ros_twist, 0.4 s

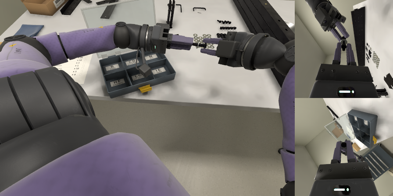R 427 193 165, 7 90 -43, -44 -36 -82, 14. L 397 234 163, 63 -77 -1, 28 24 -93, 13. Camera 109 56 404, 34 41 -85, 76 -65 0

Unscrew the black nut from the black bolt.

right_twist: {linear: {x: 0.000, y: 0.000, z: 0.000}, angular: {x: 0.00, y: 0.00, z: 0.00}}
right_gripper: {position: 0.000}
left_twist: {linear: {x: 0.001, y: 0.000, z: 0.000}, angular: {x: -0.04, y: 0.04, z: 0.00}}
left_gripper: {position: 0.023}
